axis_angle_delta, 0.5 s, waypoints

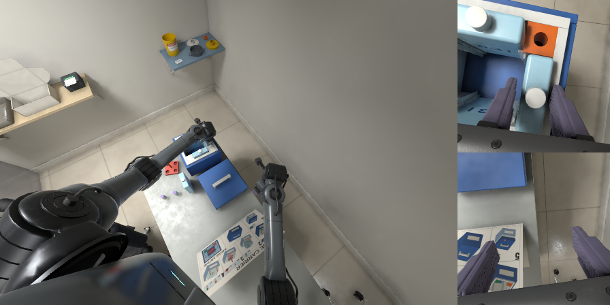R 461 20 292, 1 3 -100, 97 -24 1, 94. L 531 461 190, 14 34 -93, 92 -40 0, 44. Base. Camera 208 37 1073, 34 26 -91, 61 -80 0

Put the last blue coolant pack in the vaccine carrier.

right position: 0.0 -0.1 0.0
left position: -1.3 -1.2 4.8; rotation: 0.11 -0.99 -0.04 0.7
base: 0.0 0.0 0.0
